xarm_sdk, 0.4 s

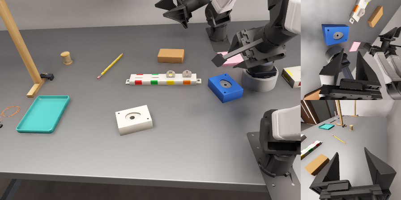R 278 -341 125, 91 32 -25, 36 -92 14, 75. L 101 46 126, 10 -65 -76, 22 -73 65, 40. Camera 296 631 513, 5 -75 -66, -100 1 -9
right.set_servo_cartesian([278.3, -340.9, 124.8, 150.4, -73.1, 49.9])
right.set_gripper_position(850)
left.set_servo_cartesian([101.1, 46.2, 125.7, 139.3, 3.8, 13.5])
left.set_gripper_position(455)

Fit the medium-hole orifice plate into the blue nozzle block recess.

finish()
